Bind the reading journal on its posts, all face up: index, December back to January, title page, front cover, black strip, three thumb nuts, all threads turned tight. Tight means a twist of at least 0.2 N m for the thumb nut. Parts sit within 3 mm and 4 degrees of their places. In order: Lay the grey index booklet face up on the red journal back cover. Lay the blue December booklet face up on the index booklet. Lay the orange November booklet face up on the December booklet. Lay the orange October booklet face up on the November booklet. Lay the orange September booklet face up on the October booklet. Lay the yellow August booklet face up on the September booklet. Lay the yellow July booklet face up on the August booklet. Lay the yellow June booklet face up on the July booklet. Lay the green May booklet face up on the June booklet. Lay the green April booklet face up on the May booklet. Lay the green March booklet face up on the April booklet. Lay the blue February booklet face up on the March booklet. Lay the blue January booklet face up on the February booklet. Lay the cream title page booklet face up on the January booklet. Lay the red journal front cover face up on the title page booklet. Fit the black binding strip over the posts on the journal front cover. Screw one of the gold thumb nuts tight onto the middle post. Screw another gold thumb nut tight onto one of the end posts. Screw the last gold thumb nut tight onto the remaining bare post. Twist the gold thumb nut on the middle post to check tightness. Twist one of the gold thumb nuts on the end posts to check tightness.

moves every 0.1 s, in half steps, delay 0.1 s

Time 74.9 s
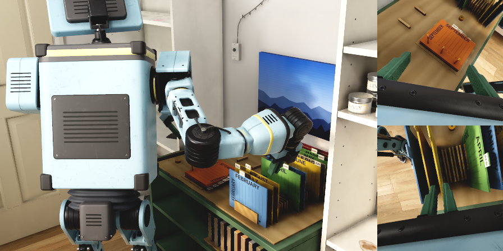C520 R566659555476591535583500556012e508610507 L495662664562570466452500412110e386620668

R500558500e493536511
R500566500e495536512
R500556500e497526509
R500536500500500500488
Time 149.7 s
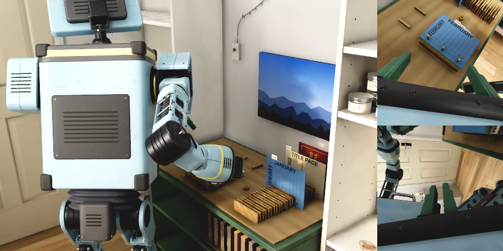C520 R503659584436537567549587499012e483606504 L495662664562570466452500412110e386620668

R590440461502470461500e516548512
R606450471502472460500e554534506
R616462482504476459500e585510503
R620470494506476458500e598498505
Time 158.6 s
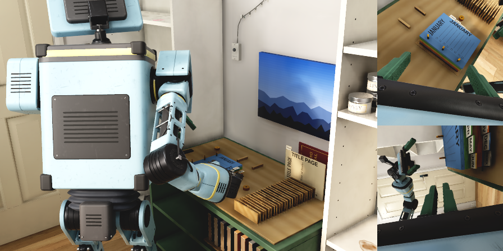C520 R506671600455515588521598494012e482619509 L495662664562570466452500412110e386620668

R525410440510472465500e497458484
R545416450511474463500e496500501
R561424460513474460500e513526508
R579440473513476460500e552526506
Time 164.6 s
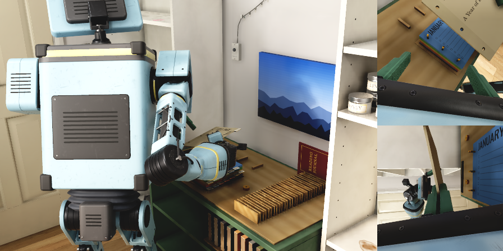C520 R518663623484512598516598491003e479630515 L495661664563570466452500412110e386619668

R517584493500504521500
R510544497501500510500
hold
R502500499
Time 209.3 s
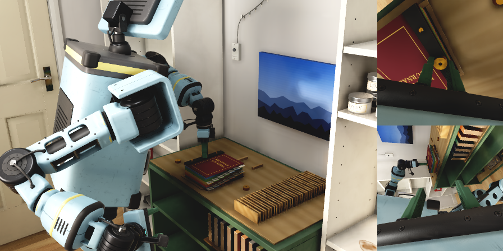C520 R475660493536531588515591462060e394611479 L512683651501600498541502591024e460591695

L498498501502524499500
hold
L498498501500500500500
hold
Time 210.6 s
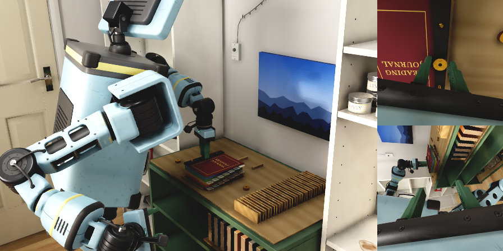C520 R475660493536531588515591462060e394611479 L512683651500600500434500575033e459593695

L500502500500386500500
L501500502500386500500e497506503
L500500500500386500500
L500500500500384500500
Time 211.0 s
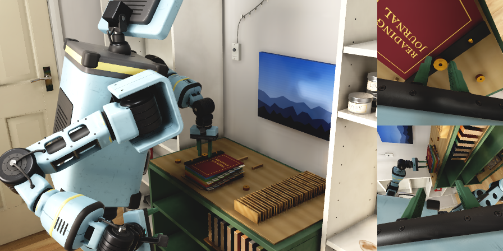C520 R475660493536531588515591462060e394611479 L512684652500600500400500499033e458596695

L500498500500386500500
L500500500500386500500
L500500500500384500500e496508501
L500500500500386500500
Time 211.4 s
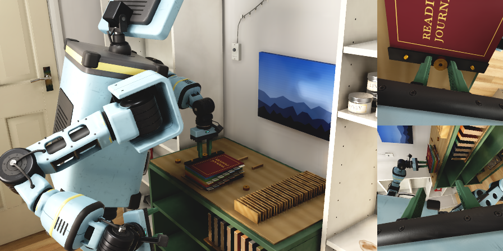C520 R475660493536531588515591462060e394611479 L512683651500600500428500431033e457598696

L500500500502386499500
L500502500500384500500
L500500500500384500500e494510500
L500500500500386500500
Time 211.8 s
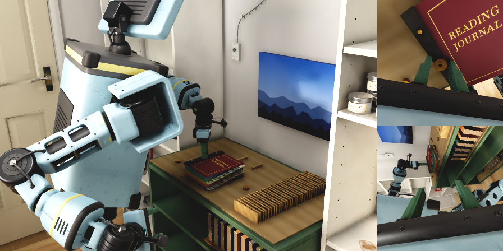C520 R475660493536531588515591462060e394611479 L512683652500600500517500401033e455601696

L500500500500386500500
L498502501500384500500
L500500500500384500500e496510501
L500500500500384500500
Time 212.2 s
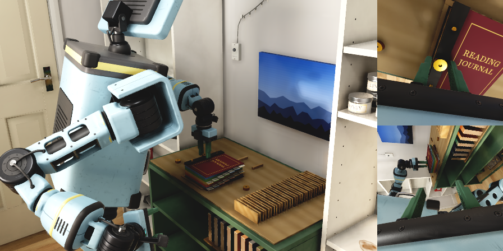C520 R475660493536531588515591462060e394611479 L512683652500600500580500440033e454604696

L500500500501384502500
L500500500501384502500
L500500500500386500500e496512499
L500500500500394500500
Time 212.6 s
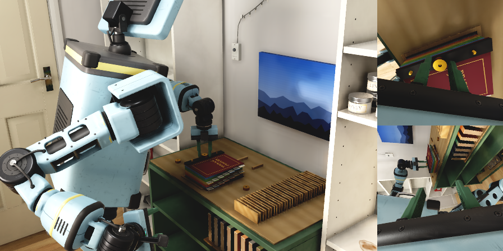C520 R475660493536531588515591462060e394611479 L512683652500600500595500532033e453607696

L500500500500434500500
L499500498500476500500
hold
L500500500
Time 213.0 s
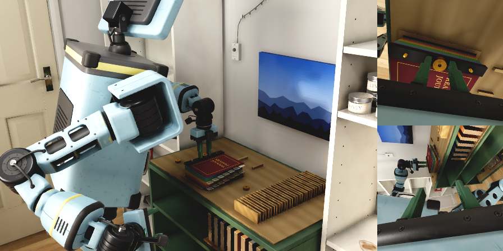C520 R475660493536531588515591462060e394611479 L512683651500600500581500559033e452609696

L500500500500510500467
L500500500500548500500
L500500500500588500500e506484500
L500500500500608500500
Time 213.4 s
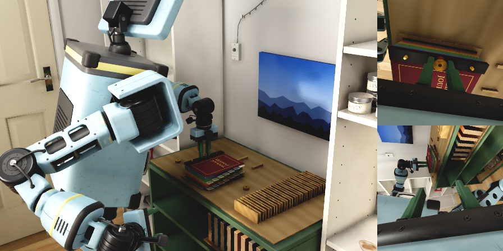C520 R475660493536531588515591462060e394611479 L512683651500600500593500537023e453607696

L500500500500612500500
L500500500500614500500
L500500500500614500500e507482502
L500500500500612500500
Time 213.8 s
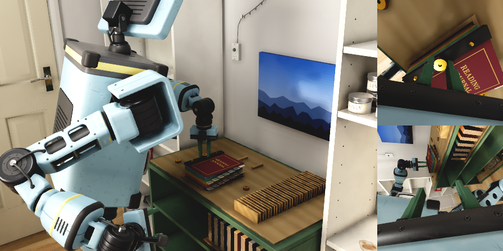C520 R475660493536531588515591462060e394611479 L512683651500600500590500456023e454604696

L500500500500612500500
L500500500500612500500e504484501
L500500500500614500500
L500500500500614500500
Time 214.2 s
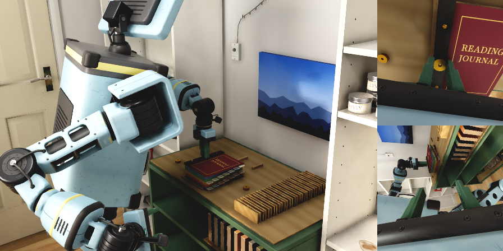C520 R475660493536531588515591462060e394611479 L512683651500600500516500401023e456601696

L500500500500612500500
L500500500500614500500e504482501
L501500502500614500500
L501500502500612500500
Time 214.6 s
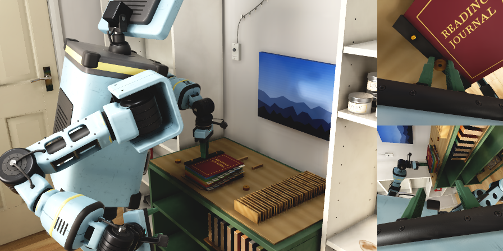C520 R475660493536531588515591462060e394611479 L512683651500600500445500416023e457598696

L501498502500612500500
L501498502500612500500e506484498
L501498502500614500500
L501498502500614500500
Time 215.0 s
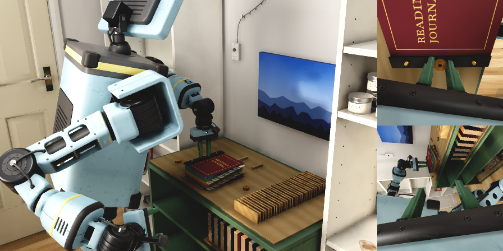C520 R475660493536531588515591462060e394611479 L512684651500600500401500486023e458596695

L501498502500614500500
L501498502500614500500e508486498
L501498502500612500500
L503498501500612500500
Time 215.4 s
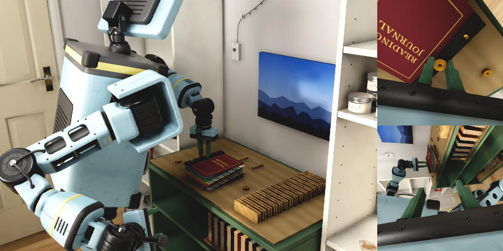C520 R475660493536531588515591462060e394611479 L511684651500600500431500573023e459593695

L503498501500612500500
L503498501500612500500e507486496
L503498501500612500500
L503498501500612500500
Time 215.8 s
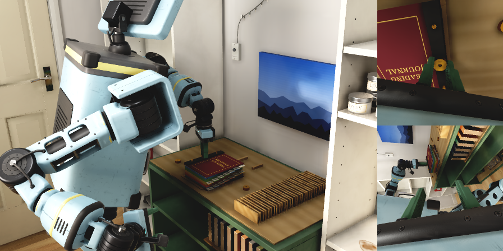C520 R475660493536531588515591462060e394611479 L511684651500600500498500600023e460591694

L503498501500606500500
L502498499500566500500e506490498
L502498499500524500500
hold
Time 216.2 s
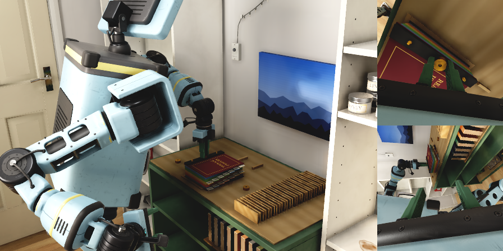C520 R475660493536531588515591462060e394611479 L511684651500600500556500583023e461590694

hold
L502498499500472500510
L502500499500440500500
L500500500500412500500
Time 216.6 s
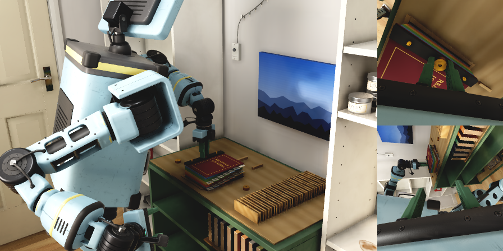C520 R475660493536531588515591462060e394611479 L512683651500600500544500590033e461591694

L498502501500394500500
L500500500500386500500e496506501
L500500500500384500500
L500500500500384500500
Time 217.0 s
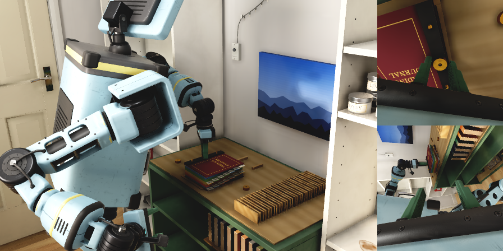C520 R475660493536531588515591462060e394611479 L512683651500600500456500590033e460593695

L498502501500386500500
L500500500500386500500e496506501
L500500500500384500500
L502500499500384500500
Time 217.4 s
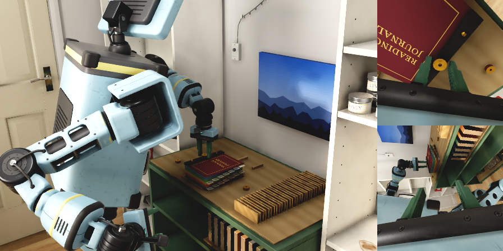C520 R475660493536531588515591462060e394611479 L512684652500600500407500536033e459595695

L500502500500384500500
L498500501500382500500e495508504
L498498501500384500500
L500500500500384500500
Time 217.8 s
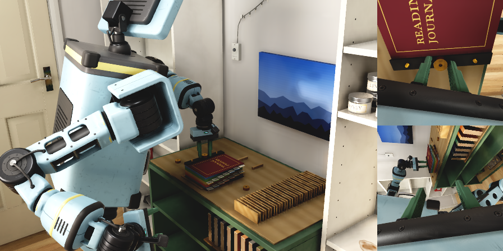C520 R475660493536531588515591462060e394611479 L512684652500600500413500450033e457597696

L502500499500386500500
L500502500500384500500e494510502
L500500500500382500500
L500500500500384500500
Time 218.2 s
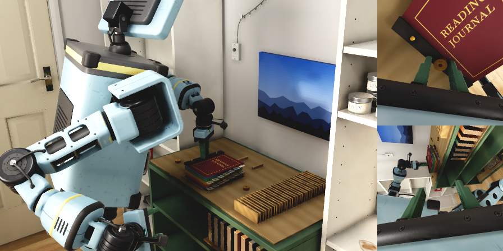C520 R475660493536531588515591462060e394611479 L512684652500600500482500402033e456600696

L500500500500386500500
L498500501500382500500e496510499
L500500500500384500500
L500500500500384500500
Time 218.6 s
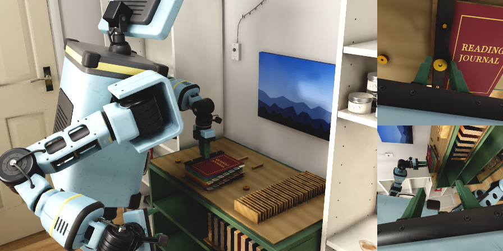C520 R475660493536531588515591462060e394611479 L512683652500600500564500423033e454603696

L498502501501384502500
L500500500501384502500e497512499
L500500500500384500500
L502500499500384500500
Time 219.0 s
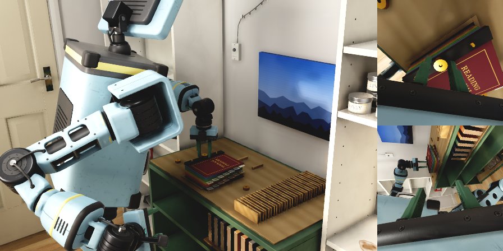C520 R475660493536531588515591462060e394611479 L512684652500600500599500510033e453607696

L500500500500392500500
L500500500500432500500
L500500500500476500500
L500500500
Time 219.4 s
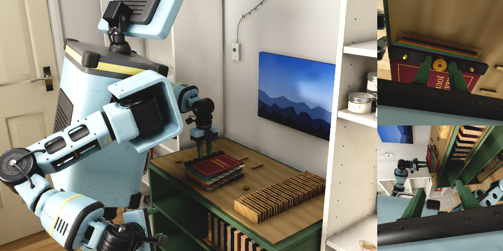C520 R475660493536531588515591462060e394611479 L512684652500600500582500558033e452609696

hold
L500500500500508500467e504492501
L500500500500548500500e506486500
L500498500500590500500
